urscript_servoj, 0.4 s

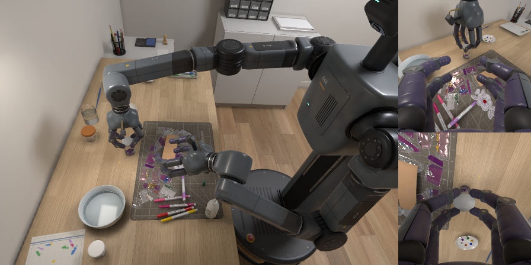R joints 86 3 -92 23 -90 85 -172, 810 -53 80, 1 -1 -100, 98 19 0, 16, tips 25 -16 174, 22 20 174, -22 19 174, -22 -20 174. L joints 1 13 1 124 -138 67 -115, 640 81 177, 72 -51 -47, -58 -81 0, 59, tips 22 39 176, 22 -39 176, -22 -38 176, -22 38 176. Torso joints 551. Camera 624 567 834, -11 -66 -74, -99 6 10
servoj([1.4947, 0.0610, -1.6098, 0.3938, -1.5682, 1.4802, -2.9999]) # right
rq_move(227) # right
set_thumb([0.025, -0.016, 0.174]) # right
set_index([0.022, 0.020, 0.174]) # right
set_middle([-0.022, 0.019, 0.174]) # right
set_ring([-0.022, -0.020, 0.174]) # right
servoj([0.0162, 0.2340, 0.0168, 2.1583, -2.4031, 1.1729, -2.0032]) # left
rq_move(156) # left
set_thumb([0.022, 0.039, 0.176]) # left
set_index([0.022, -0.039, 0.176]) # left
set_middle([-0.022, -0.038, 0.176]) # left
set_ring([-0.022, 0.038, 0.176]) # left
set_torso([0.551])

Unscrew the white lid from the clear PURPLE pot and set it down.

servoj([1.4998, 0.1039, -1.6080, 0.4301, -1.5666, 1.4848, -3.0019]) # right
rq_move(252) # right
set_thumb([0.022, 0.010, 0.161]) # right
set_index([0.022, -0.018, 0.153]) # right
set_middle([-0.015, -0.018, 0.154]) # right
set_ring([-0.015, 0.018, 0.155]) # right
servoj([0.0166, 0.2335, 0.0145, 2.1587, -2.4064, 1.1730, -2.0018]) # left
rq_move(157) # left
set_thumb([0.023, 0.039, 0.176]) # left
set_middle([-0.022, -0.039, 0.176]) # left
